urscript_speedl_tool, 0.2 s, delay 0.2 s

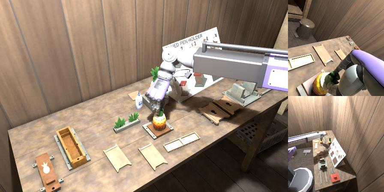R 63 634 714, 1 100 0, -57 1 -82, 7, tips 15 27 121, 15 66 123, 7 32 70, -8 29 64, -17 31 56. Base. Camera 756, 0 62 79, 100 1 0

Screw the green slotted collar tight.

speedl(in_tool([-0.002, 0.000, 0.000, 0.00, -0.01, 1.88]), a=5)
rq_move(255)
set_thumb([0.000, 0.000, 0.000])
set_index([0.000, 0.000, 0.000])
set_middle([0.000, 0.000, 0.000])
set_ring([0.000, 0.000, 0.000])
set_little([0.000, 0.000, 0.000])
set_base([0.000, 0.000, 0.00])
